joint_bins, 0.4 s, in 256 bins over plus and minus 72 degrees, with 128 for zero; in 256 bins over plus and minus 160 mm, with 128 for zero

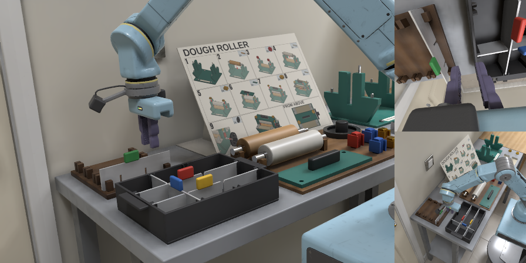R joints -43 35 -15 96 -5 59 99, 508 291 976, 0 0 -100, -100 2 0, 22. Torso joints 526. Camera -269 733 1231, 78 -57 -27, -60 -80 -6

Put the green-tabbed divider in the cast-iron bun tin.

133 140 128 107 126 140 122 78 128
